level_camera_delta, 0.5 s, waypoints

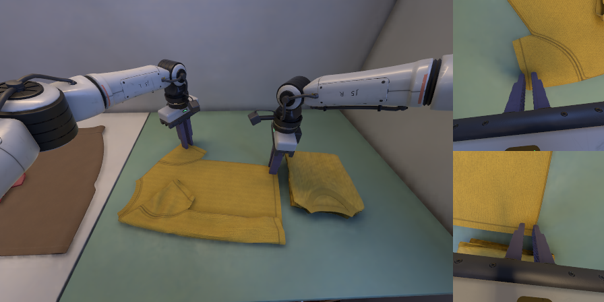R 152 446 369, 0 100 0, 11 0 99, 18. L -146 446 486, 0 100 1, -61 1 -79, 14. Base. Head 3 45. Camera 1261, 0 71 71, 100 0 0

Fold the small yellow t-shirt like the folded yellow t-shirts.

R499502497500500500489 L497504497499500500494 B500500500 E500500
